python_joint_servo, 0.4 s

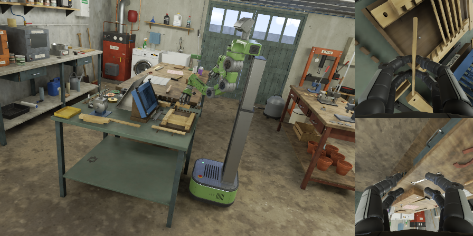R joints 75 -21 71 79 141 133 21, 240 -621 254, 27 -33 -91, 77 64 0, 48, tips 18 -32 147, 18 32 146, -18 32 146, -18 -32 146. L joints -46 4 36 62 90 150 30, 439 -13 93, 16 46 -87, 54 70 47, 0, tips 18 8 146, 18 -8 146, -18 -8 146, -18 8 146. Torso joints 771. Base. Camera 148 2055 833, 14 -91 -39, -97 -21 14
right.servo_j([1.310, -0.372, 1.243, 1.377, 2.468, 2.329, 0.359])
right.gripper.move(0.048)
right.move_thumb(0.018, -0.032, 0.147)
right.move_index(0.018, 0.032, 0.146)
right.move_middle(-0.018, 0.032, 0.146)
right.move_ring(-0.018, -0.032, 0.146)
left.servo_j([-0.797, 0.076, 0.625, 1.083, 1.571, 2.614, 0.517])
left.gripper.move(0.000)
left.move_thumb(0.018, 0.008, 0.146)
left.move_index(0.018, -0.008, 0.146)
left.move_middle(-0.018, -0.008, 0.146)
left.move_ring(-0.018, 0.008, 0.146)
torso.move(0.771)
base.move(0.000, 0.000, 0.000)

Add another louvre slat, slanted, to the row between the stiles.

right.gripper.move(0.049)
left.servo_j([-0.754, 0.044, 0.723, 0.883, 1.198, 2.876, 0.688])
left.move_thumb(0.018, -0.018, 0.130)
left.move_index(0.018, 0.028, 0.120)
left.move_middle(-0.018, 0.029, 0.120)
left.move_ring(-0.018, -0.029, 0.120)
